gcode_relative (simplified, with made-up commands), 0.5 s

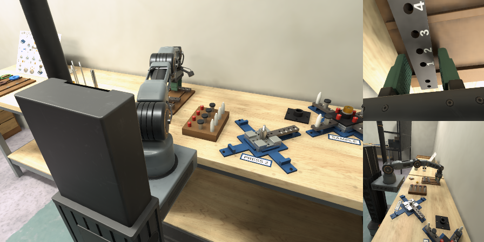R 659 230 896, -1 0 -100, -100 -5 1, 42. Base. Camera -430 -374 1465, 74 40 -54, 45 -89 -5

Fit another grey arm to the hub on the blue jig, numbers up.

G91 G1 X0.0 Y0.0 Z0.0 A0.0 B0.0 C0.0 S20.9
